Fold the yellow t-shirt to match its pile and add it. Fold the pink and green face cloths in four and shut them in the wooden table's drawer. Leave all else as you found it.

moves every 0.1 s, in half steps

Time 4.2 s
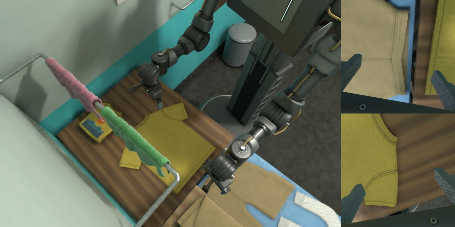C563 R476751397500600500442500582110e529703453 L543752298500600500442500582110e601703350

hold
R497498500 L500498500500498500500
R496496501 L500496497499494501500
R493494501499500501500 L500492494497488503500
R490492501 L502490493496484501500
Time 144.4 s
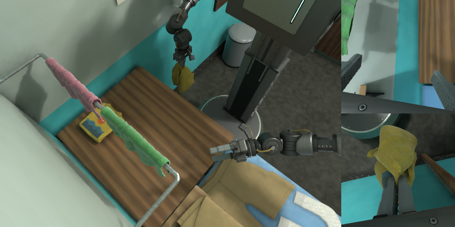C563 R515776471502600498432500426004e534692531 L538722316403521486520598504110e657676310

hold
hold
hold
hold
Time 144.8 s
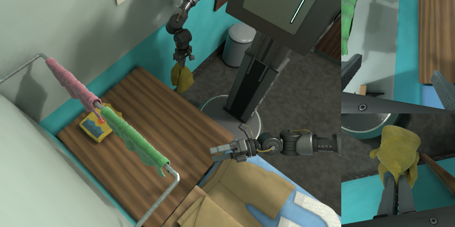C563 R515776471502600498432500426004e534692531 L538722316403521486520598504110e657676310

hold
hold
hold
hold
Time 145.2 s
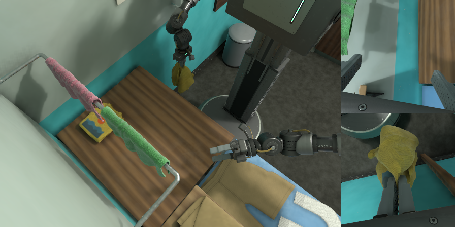C563 R515776471502600498432500426004e534692531 L538722316403521486520598504110e657676310

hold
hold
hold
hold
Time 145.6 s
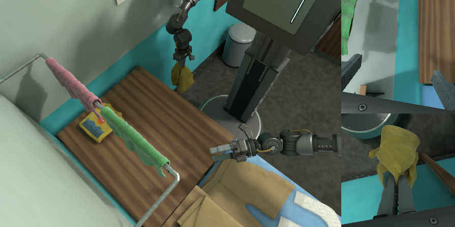C563 R515776471502600498432500426004e534692531 L538722316403521486520598504110e657676310

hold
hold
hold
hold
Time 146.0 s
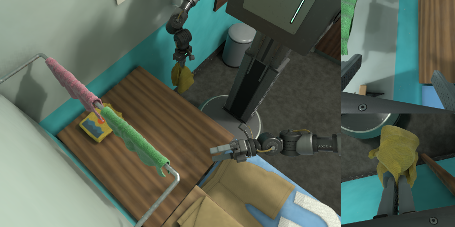C563 R515776471502600498432500426004e534692531 L538722316403521486520598504110e657676310

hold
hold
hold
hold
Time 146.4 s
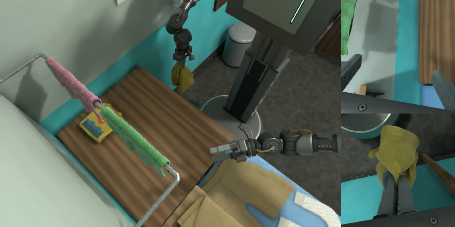C563 R515776471502600498432500426004e534692531 L538722316403521486520598504110e657676310

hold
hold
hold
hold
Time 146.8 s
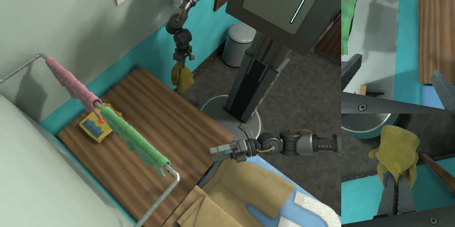C563 R515776471502600498432500426004e534692531 L538722316403521486520598504110e657676310

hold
R500500497499500501500
R500498494496500504500
R498498489493500507500
